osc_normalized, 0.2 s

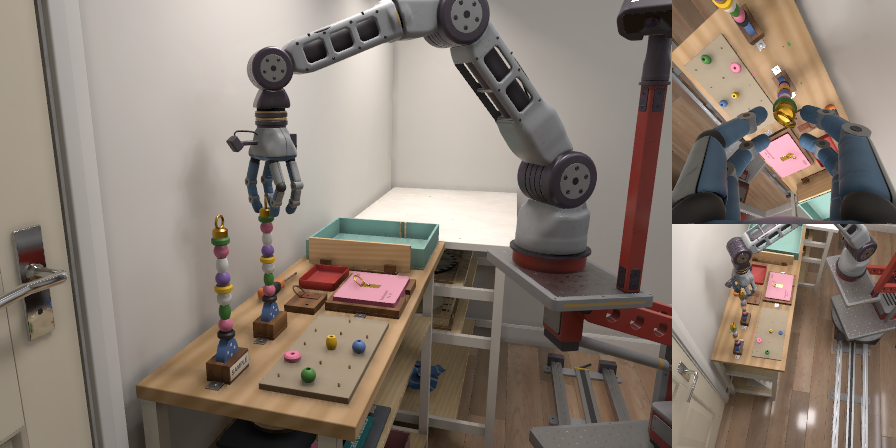R 920 124 1038, 0 0 -100, 58 -82 0, 36, tips 18 -26 147, 18 26 147, -18 26 146, -18 -26 147. Base. Camera 899 1130 1243, -9 -97 -24, -100 10 -1

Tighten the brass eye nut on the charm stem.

[0.038, -0.029, 0.010, 0.000, -0.002, 0.664, 0.44, 0.000, 0.000, 0.000, 0.000, 0.000, 0.000, 0.000, 0.000, 0.000, 0.000, 0.000, 0.000, 0.000, 0.000, 0.000]
